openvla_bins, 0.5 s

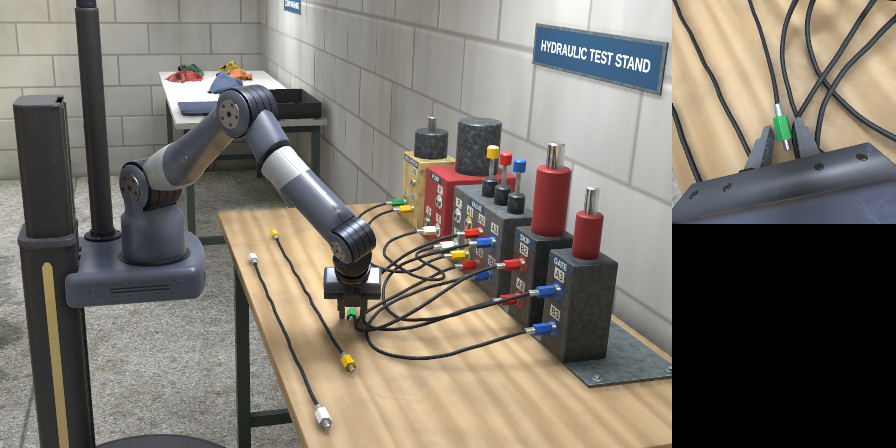R 34 180 1648, 2 67 74, 100 1 -3, 31. Base. Camera 694, 2 -95 -30

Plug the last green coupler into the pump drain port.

129 118 124 127 127 131 83 128 128 128
